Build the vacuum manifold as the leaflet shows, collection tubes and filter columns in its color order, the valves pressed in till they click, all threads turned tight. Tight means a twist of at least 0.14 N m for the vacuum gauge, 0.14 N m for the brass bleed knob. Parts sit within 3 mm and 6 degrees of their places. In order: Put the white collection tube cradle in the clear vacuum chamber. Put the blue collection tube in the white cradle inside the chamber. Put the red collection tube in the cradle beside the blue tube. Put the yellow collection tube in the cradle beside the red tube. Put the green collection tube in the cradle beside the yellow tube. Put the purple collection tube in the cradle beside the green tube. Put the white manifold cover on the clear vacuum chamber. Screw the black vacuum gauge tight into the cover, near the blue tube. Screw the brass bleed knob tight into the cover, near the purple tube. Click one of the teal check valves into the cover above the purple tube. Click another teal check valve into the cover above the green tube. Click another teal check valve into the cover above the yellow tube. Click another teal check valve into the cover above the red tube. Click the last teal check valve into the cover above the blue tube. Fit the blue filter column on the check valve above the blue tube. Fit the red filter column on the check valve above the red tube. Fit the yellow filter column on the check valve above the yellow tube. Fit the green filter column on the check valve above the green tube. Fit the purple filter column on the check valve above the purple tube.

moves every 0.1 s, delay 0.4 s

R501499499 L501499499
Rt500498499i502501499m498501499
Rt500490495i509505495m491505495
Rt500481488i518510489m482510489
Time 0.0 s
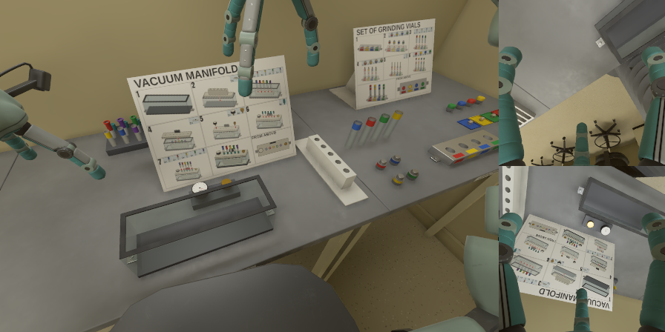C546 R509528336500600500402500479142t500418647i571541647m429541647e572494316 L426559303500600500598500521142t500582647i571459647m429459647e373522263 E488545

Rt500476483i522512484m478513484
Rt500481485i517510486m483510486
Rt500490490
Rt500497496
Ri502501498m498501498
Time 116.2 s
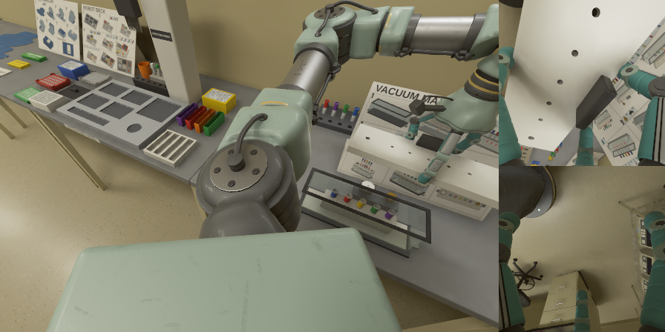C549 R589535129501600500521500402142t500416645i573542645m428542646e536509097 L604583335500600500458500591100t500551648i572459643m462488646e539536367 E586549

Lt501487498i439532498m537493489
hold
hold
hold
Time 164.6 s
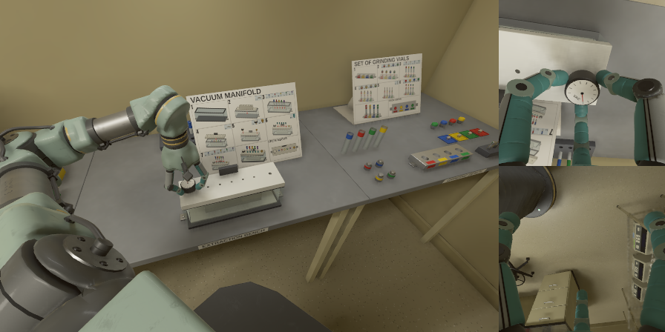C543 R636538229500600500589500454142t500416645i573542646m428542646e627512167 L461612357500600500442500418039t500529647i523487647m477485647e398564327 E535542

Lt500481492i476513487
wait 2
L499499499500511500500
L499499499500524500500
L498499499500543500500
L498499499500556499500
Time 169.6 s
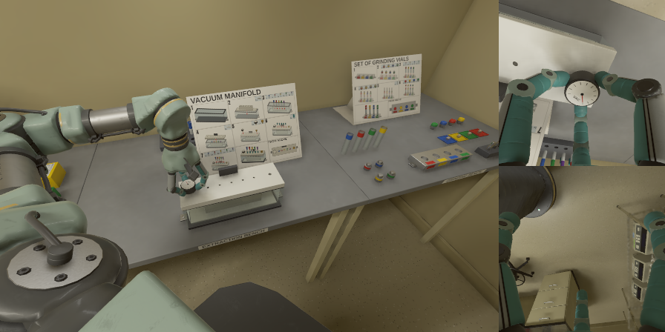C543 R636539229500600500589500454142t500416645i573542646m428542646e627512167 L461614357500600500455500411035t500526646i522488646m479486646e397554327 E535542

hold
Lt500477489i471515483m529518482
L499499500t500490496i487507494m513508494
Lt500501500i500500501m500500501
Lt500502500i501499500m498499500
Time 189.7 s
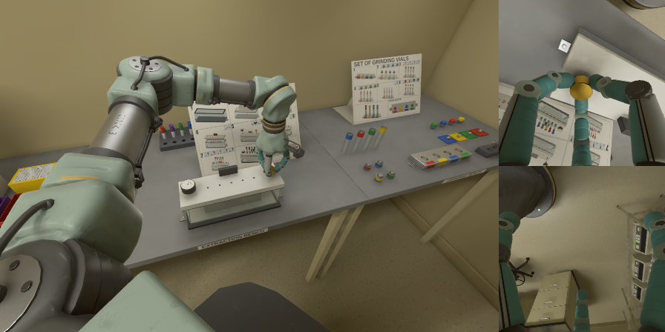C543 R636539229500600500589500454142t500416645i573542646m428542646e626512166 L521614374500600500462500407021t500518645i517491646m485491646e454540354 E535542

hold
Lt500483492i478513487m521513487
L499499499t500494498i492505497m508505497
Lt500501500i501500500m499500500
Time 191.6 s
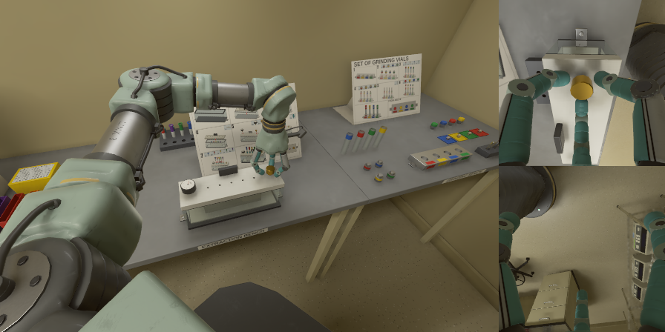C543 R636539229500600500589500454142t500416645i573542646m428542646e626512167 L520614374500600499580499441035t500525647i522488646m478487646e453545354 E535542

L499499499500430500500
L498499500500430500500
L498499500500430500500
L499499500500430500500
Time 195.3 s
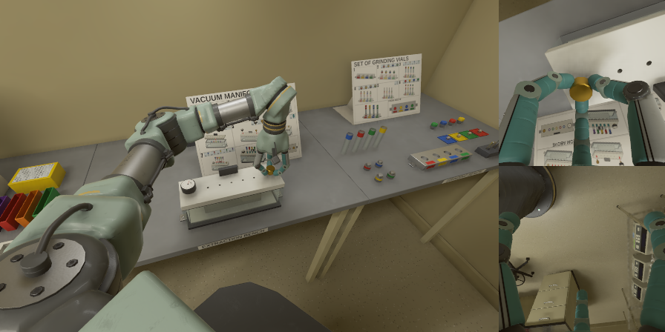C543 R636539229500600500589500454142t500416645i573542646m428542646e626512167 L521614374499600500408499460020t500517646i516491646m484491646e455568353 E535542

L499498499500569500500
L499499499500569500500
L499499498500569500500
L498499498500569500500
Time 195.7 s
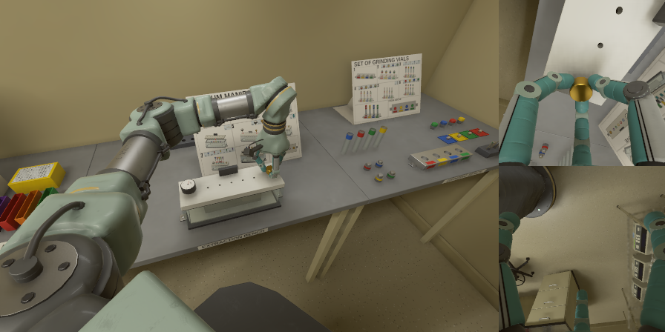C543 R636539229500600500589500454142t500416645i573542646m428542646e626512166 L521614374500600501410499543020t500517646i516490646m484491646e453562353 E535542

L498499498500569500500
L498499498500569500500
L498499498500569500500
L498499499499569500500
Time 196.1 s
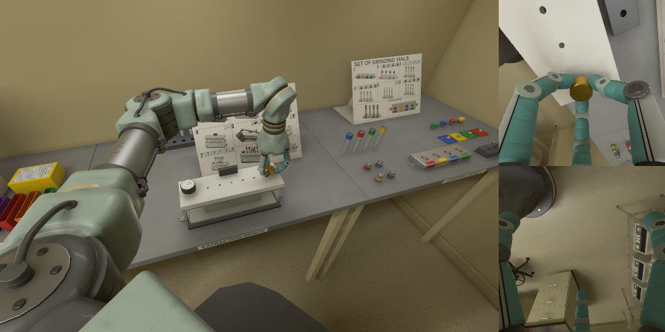C543 R636539229500600500589500454142t500416645i573542646m428542646e626512166 L521614374500600501472499596020t500517646i516491646m484491646e453557354 E535542

L498499499500569500500
L498499499500570500500
L498499499500570500500
L498499499500569500500
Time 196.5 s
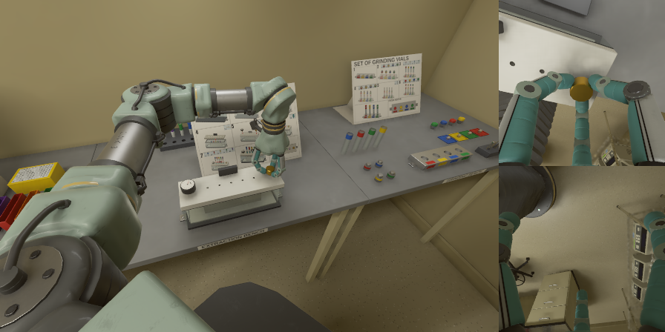C543 R636539229500600500589500454142t500416645i573542646m428542646e626512166 L521614374501600501554499584020t500517646i516491646m484491646e452552354 E535542

L498499499500569500500
L498499499500569500500
L498499500500569500500
L498499500500569500500
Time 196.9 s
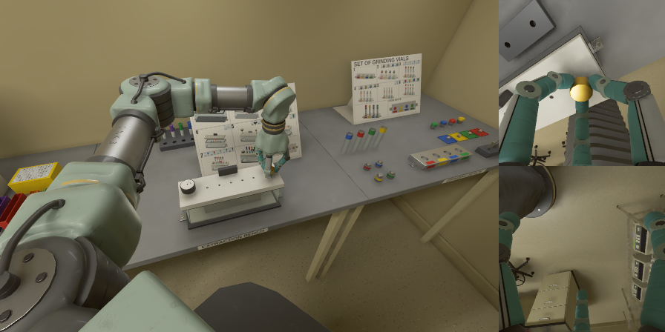C543 R636539229500600500589500454142t500416645i573542646m428542646e626512166 L521615374501600500599500515020t500517646i516491646m484491646e452548354 E535542

L498499500500569500500
L498499500501570500500
L499499500500570500500
L499499500500570500500
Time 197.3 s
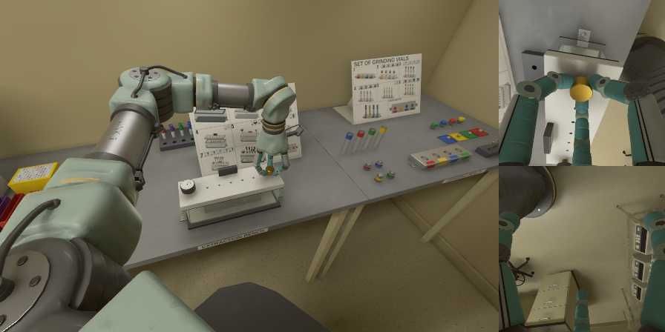C543 R636539229500600500589500454142t500416645i573542646m428542646e626512166 L520615374500600499577499436020t500517646i516491646m484491646e453545354 E535542

L499499500500567500500i472517480m529516479
L499498500500557500500
L499498499500543500500
L499498499500525500500
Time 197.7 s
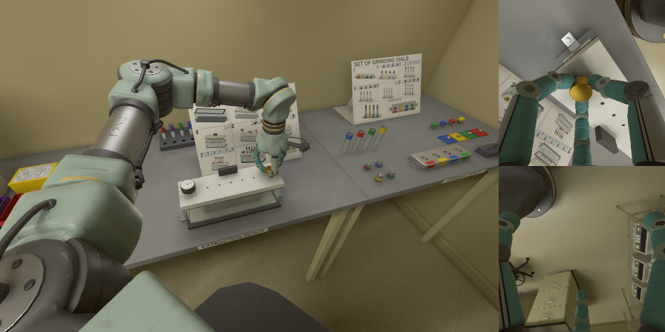C543 R636539229500600500589500454142t500416645i573542646m428542646e626512167 L520615374499600500502500400020t500517646i516491646m484491646e454541354 E535542

hold
hold
hold
Lt500482491i478513487m523512486
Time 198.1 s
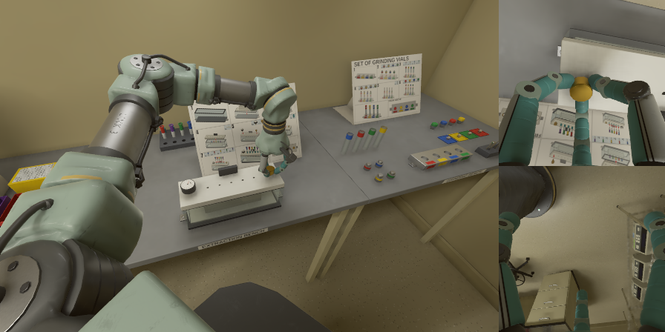C543 R636539229500600500589500454142t500416645i573542646m428542646e626512167 L520615374499600500441499420020t500517646i516491646m484491646e455539354 E535542

Lt500494497i492505496m508504496
Lt500501500i501500500m499500500
L499498500500497499500t500502500i502499500m498499500
L499498500500488500500t500503500i503499500m498499500
L499498499500475500500t500504500i503498500m497498500
L499499499500457500500t500506500i504497500m496498500
L499499499500442500500i503498500m497498500
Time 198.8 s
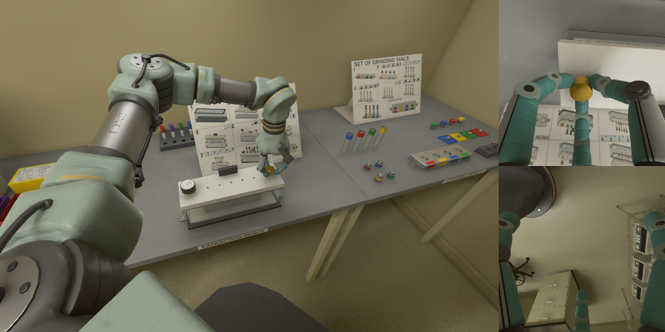C543 R636539229500600500589500454142t500416645i573542646m428542646e626512166 L520615374499600500437499423023t500518646i517490646m483490647e455539354 E535542

L498499499500433500500t500503500
L499499500500430500500e499513501
L499499500500429500500
L499499499500428500500
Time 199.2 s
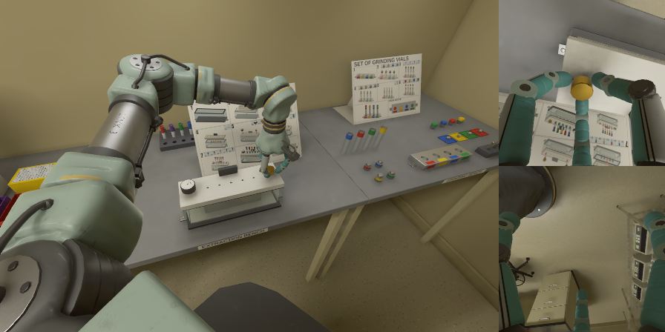C543 R636539229500600500589500454142t500416645i573542646m428542646e626512167 L521614374499600500459500409031t500523647i521488647m480488647e455539354 E535542

L499499499500428500500
L499499499501428500500
L498499499501429500500
L499499499500429500500
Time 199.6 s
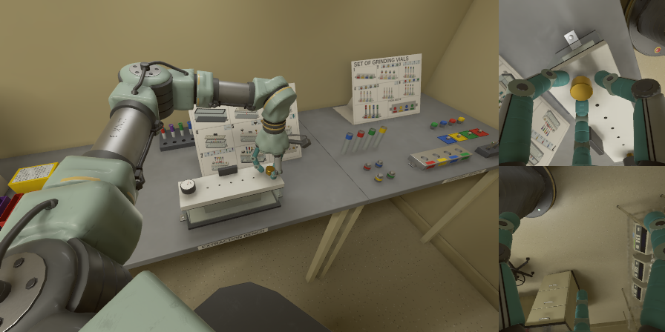C543 R636539229500600500589500454142t500416645i573542646m428542646e626512167 L521614374500600499540499408036t500526647i522487647m478487647e454543354 E535542

L499499499500429500500
L499499499500428500500
L498499499500428500500
L498499499500429500500
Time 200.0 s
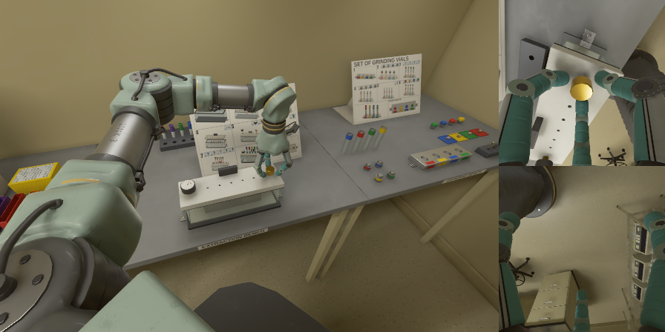C543 R636539229500600500589500454142t500416645i573542646m428542646e626512166 L521614374500600500596500473036t500526647i522487647m478487647e453547354 E535542

L499499499500429500500
L499499500500429500500
L499499500500428500500
L499499500500428500500
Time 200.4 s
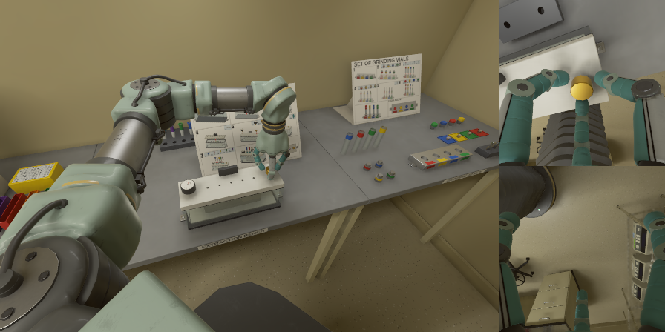C543 R636539229500600500589500454142t500416645i573542646m428542646e626512166 L521614374500600500582500557036t500526647i522487647m478487647e453550354 E535542

L499499499500428500500
L499499499500429500500
L499499499500429500500
L499499499500429500500
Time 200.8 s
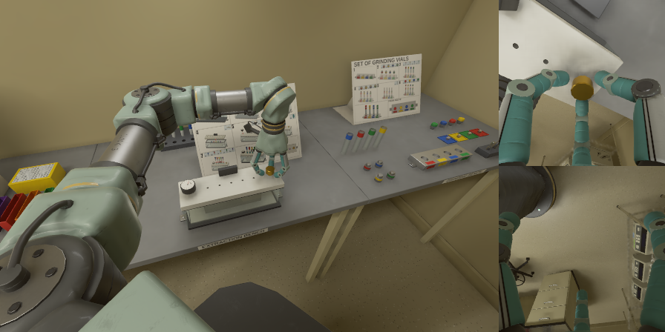C543 R636539229500600500589500454142t500416645i573542646m428542646e626512166 L520615374500600500509500600036t500526647i522487647m478487647e452555354 E535542

L499499499500429500500
L499498499500429500500e506519498
L499499499500428500500
L499499499500428500500
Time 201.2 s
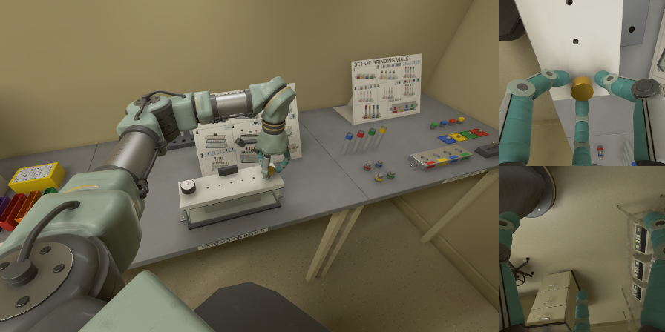C543 R636539229500600500589500454142t500416645i573542646m428542646e626512166 L520614374500600500429500571036t500526647i522487647m478487647e453559354 E535542

L499499500500428500500
L499499500500432500500t500496500i497502500m504502500
L499499499500445500500t500495500i496502500
L499498500499462500500t500495500i496502500m505503500
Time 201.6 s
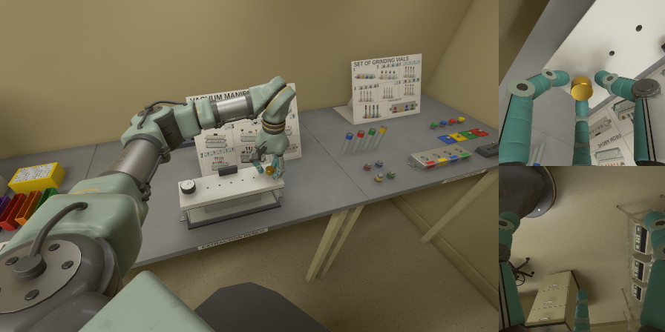C543 R636539229500600500589500454142t500416645i573542645m428542646e626512167 L520614374500600500400500491036t500526647i522487647m478487647e454565353 E535542

L498499501499480500500t500495500i496502500m505503500
Lt500495500i496502500m505503500
Lt500499500i498501500m501500500
Lt500491496i489506494m511507494
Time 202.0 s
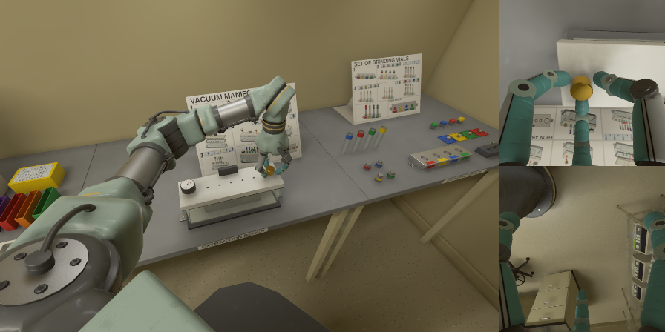C543 R636539229500600500589500454142t500416645i573542646m428542646e626512167 L520614374500600500439500421031t500523647i521488647m480488647e455571352 E535542

L499500500t500482490i478513486m522513485
Lt500475486i470517479m529518478
Lm528517480
Lt500477487
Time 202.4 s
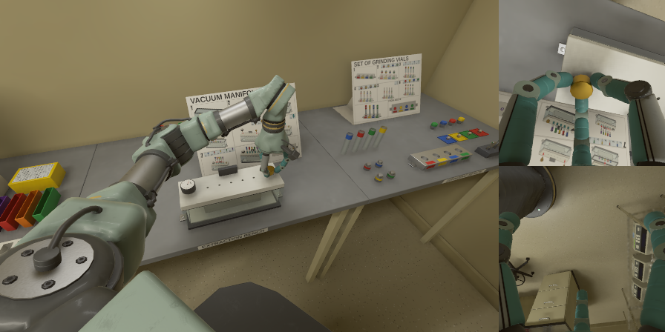C543 R636539229500600500589500454142t500416645i573542646m428542646e626512167 L520614375500600499454499411025t500521647i519489647m483490647e457575351 E535542

hold
hold
hold
L499499498501510500500
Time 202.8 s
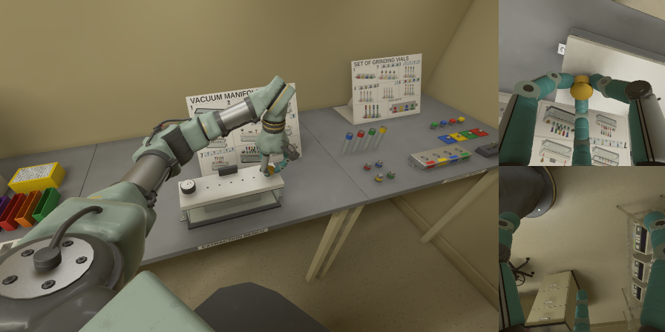C543 R636539229500600500589500454142t500416645i573542646m428542646e626512167 L520614375500600499454499411021t500519646i517490646m485491646e457575351 E535542

L499499498501523500500
L499499498501542500500e496484504
L499499498500556500500
L499499498500565500500i474518481
L499499498499568500500
L499499499500568500500
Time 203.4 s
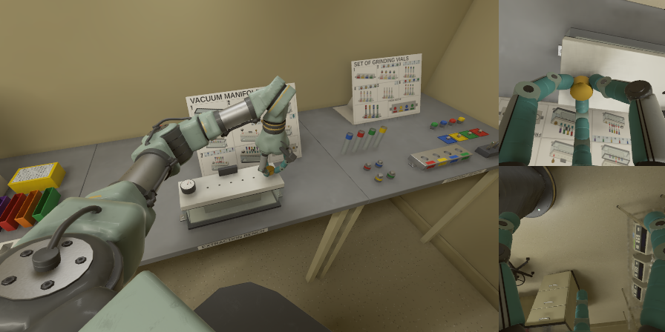C543 R636539229500600500589500454142t500416645i573542646m428542646e626512167 L520614374499600500440500420021t500518646i516489646m484492646e457574351 E535542

L499499499500568500500
L499499499500568500500m530514479
L499499499499568500500
L499499499499568500500
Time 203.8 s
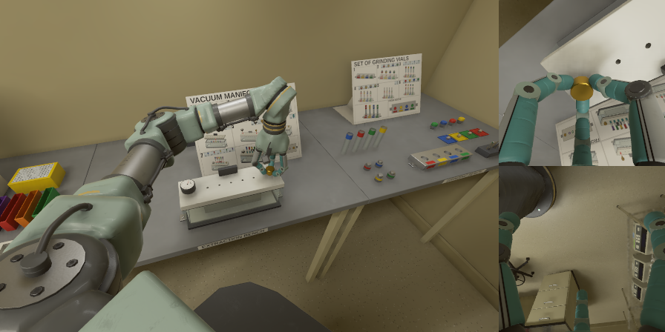C543 R636539229500600500589500454142t500416645i573542646m428542646e626512166 L521614374499600500401499486021t500518646i515489646m484492646e455568353 E535542

L498499499500569500500i475519481
L498499499500569500500
L498499499500569500500
L498499499500568500500
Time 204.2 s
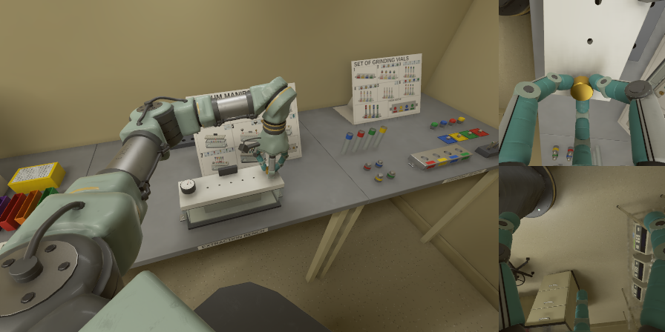C543 R636539229500600500589500454142t500416645i573542645m428542646e626512166 L521614374500600500423499564021t500518646i515489646m484492646e453562353 E535542

L498499499500568500500
L498499500500568500500
L498499500500568500500
L499499500500568500500
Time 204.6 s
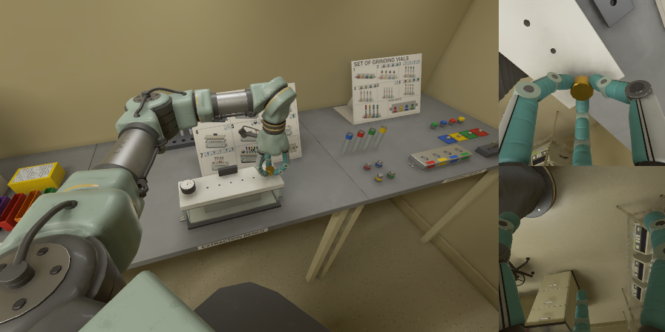C543 R636539229500600500589500454142t500416645i573542646m428542646e626512166 L520615374500600500497500600021t500518646i516490646m484492646e453557354 E535542

L499499500500568500500
L499499500500569500500
L499499500500569500500
L499499500500569500500
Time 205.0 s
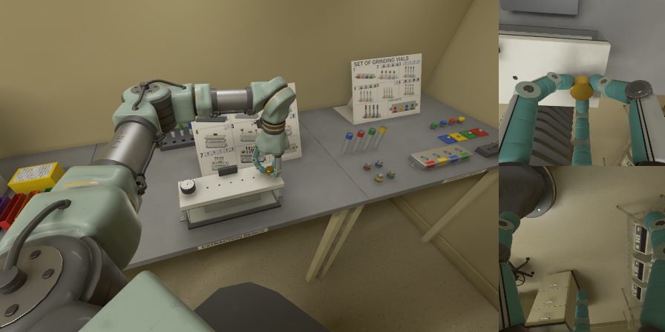C543 R636539229500600500589500454142t500416645i573542646m428542646e626512167 L520615374500600500572500569021t500518646i516490646m484492646e452552354 E535542

L499499500500568500500
L499499500500568500500i475520481m530514480
L499499500500568500500
L499499499500569500500
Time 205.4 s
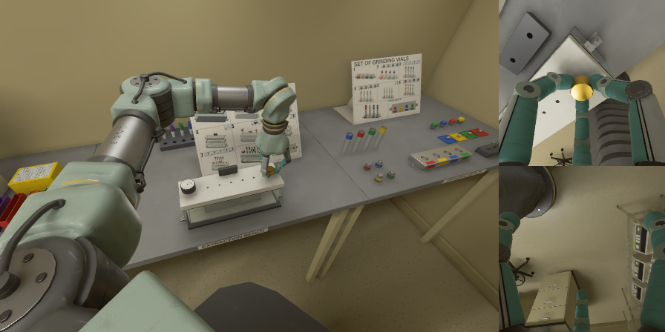C543 R636539229500600500589500454142t500416645i573542646m428542646e626512167 L521615374500600500600500493021t500518646i516490646m484491646e453548354 E535542

L499499499500568500500
L499499499500562500500
L499499499500554500500
L499499499500543500500
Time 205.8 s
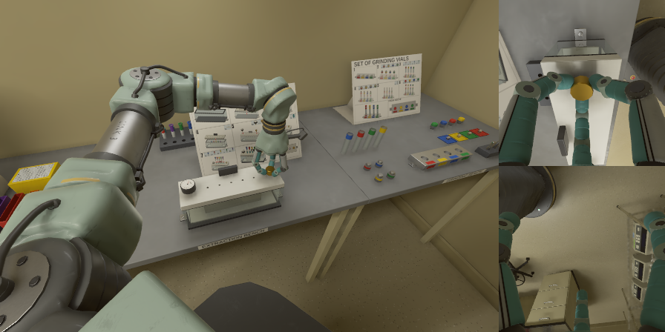C543 R636539229500600500589500454142t500416645i573542646m428542646e626512167 L520615374500600500561500421021t500518646i516490646m484491646e454545354 E535542

L499499499500533500500
L499499499499525500500
L499499499499521500500
L499499499500520500500
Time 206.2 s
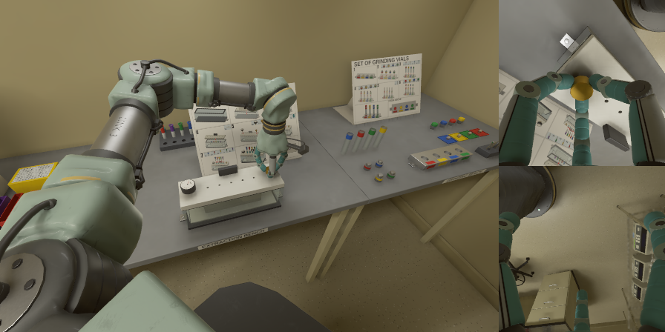C543 R636539229500600500589500454142t500416645i573542646m428542646e626512167 L520615374499600500492500400021t500518646i516490646m484491646e454542354 E535542

L499499499500519500500
L499499499500518500500
L499499499500517500500i476521481m530513479
L499499499500513499500
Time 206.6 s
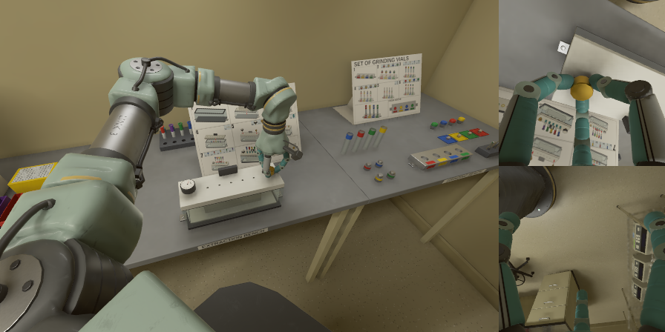C543 R636539229500600500589500454142t500416645i573542646m428542646e626512166 L520615374499600499462499408021t500518646i516490646m484492646e455540354 E535542

L499499499500510499500i477522481
L498499499500507500500m531511480
L499499499500506500500
L499499499500498500500
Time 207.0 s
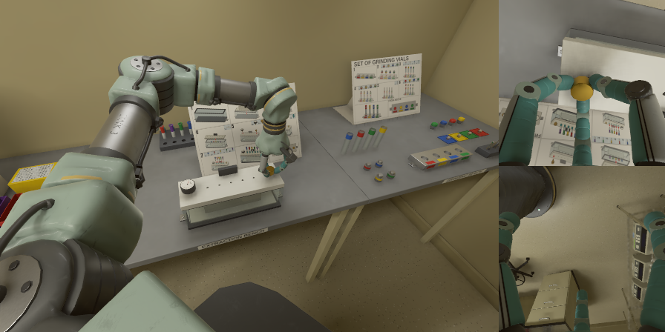C543 R636539229500600500589500454142t500416645i573542646m428542646e626512166 L521615374499600500443499418021t500518646i515489645m483492646e455540354 E535542

hold
Li478523481m532510479
hold
hold
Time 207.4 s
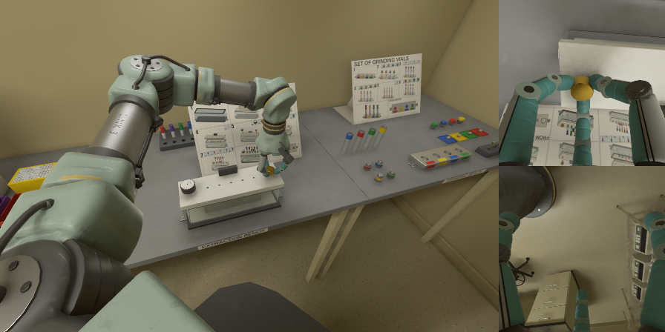C543 R636539229500600500589500454142t500416645i573542646m428542646e626512166 L521615374499600500436499423021t500518646i515489645m483493646e455539354 E535542

Lt500488494i487511492m517506491
Lt500499500i499500500m500501500
Lt500502500i501499500m499499500
Lt500503500i502499500m498499500
Lt500503500i503499500m498498500
Lt500503500i503499500m498498500
Li503499500
Lt500502500m498498500
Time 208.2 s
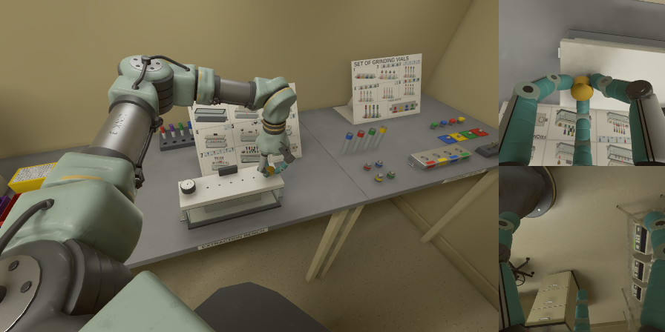C543 R636539229500600500589500454142t500416645i573542646m428542646e626512167 L521615374500600500439499420024t500520646i516488646m482491647e455540354 E535542

Lt500502500i502500500
Li502500500
Lm499499500
hold
hold
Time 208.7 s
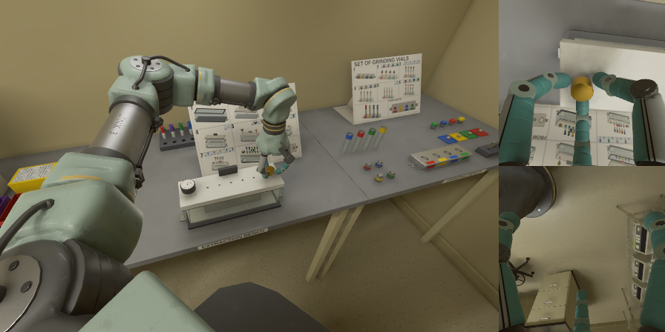C543 R636539229500600500589500454142t500416645i573542646m428542646e626512167 L521615374500600500439499421032t500524646i520487646m479489647e455540354 E535542

L499486500500494500500t500501500
L497472499500486500500t500498501i498502501m502501500
L487459499500473500500t500495498i494504498m508504497
L474457498500462500500t500498500i499501500m502501500
L457469499500454500500t500493498i492505497m509505497
L445485499500451500500t500488495i485509492m515508492
L437500499500452500500t500498499i497502499m503502499
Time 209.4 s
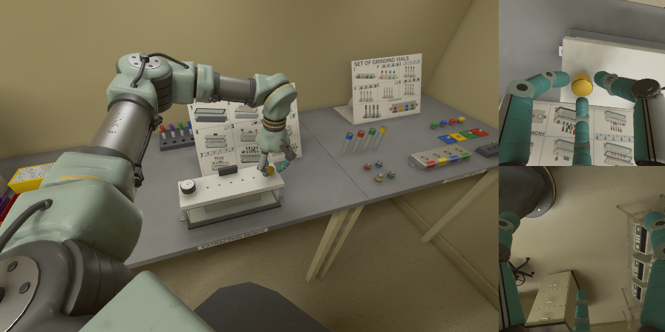C543 R636539229500600500589500454142t500416645i573542646m428542646e626512166 L520609374500600500447499415033t500525647i521487646m478488647e453536353 E535542

L436506499500453500500t500506502i506496503m493496503
L435509498500453500500t500509504
L436509498500453500500
L436508498500454500500
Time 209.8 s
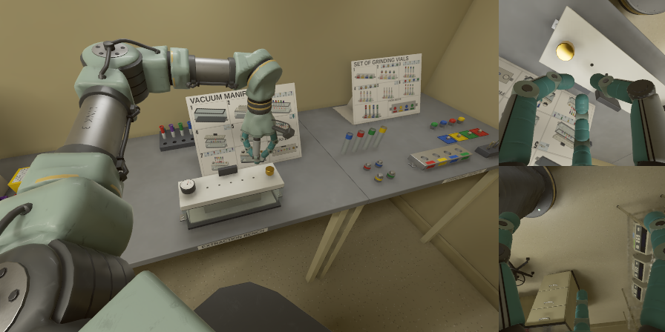C543 R636539229500600500589500454142t500416645i573542646m428542646e626512167 L508600374500600500492500400016t500517644i514492644m487493644e441533351 E535542

L437507498500454500500
L437508498500454501500i501500500
L437508498500453501500
L437508498500454501500
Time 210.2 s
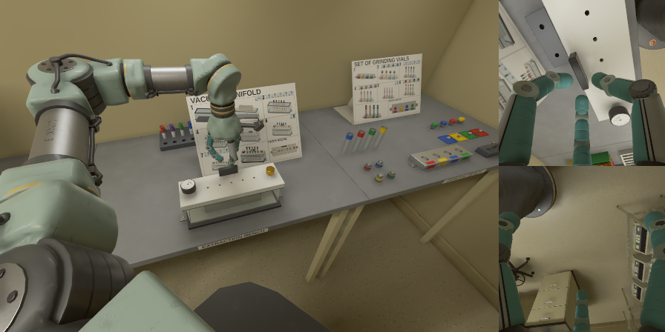C543 R636539229500600500589500454142t500416645i573542646m428542646e627512167 L486603374501600500549500413028t500523646i518489646m481489646e421539344 E535542

L437508498500454500500
L437508498500454500500
L436508498500454501500
L437508498500454501500
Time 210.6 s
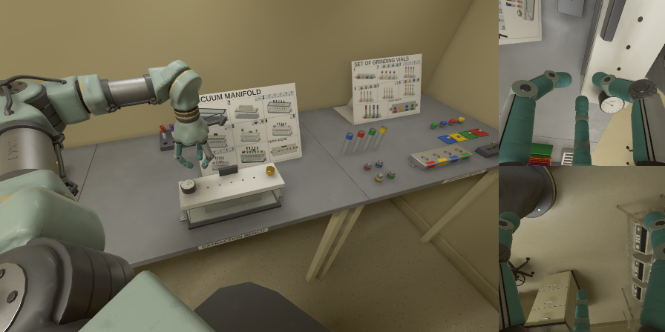C543 R636539229500600500589500454142t500416645i573542646m428542646e627512167 L463606374500600500588500453030t500523647i520488646m480489646e405544334 E535542

L437508498500454501500
L437508498500454500500e482513472
L437508498500454500500e484514474
L438507498500454500500e486514475
